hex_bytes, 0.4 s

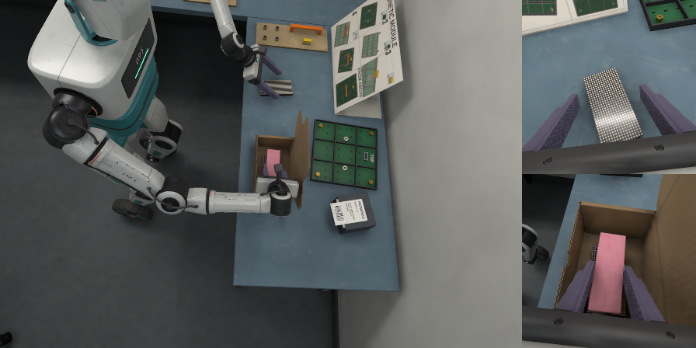R 187 1200 446, 4 74 67, 100 1 -6, 46. L 207 1221 804, 69 72 -8, -11 0 -99, 96. Base. Camera 1259, 11 94 33, 99 -12 0

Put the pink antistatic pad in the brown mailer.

779801895800800800A837B98238AD7DB8078043F6800800800
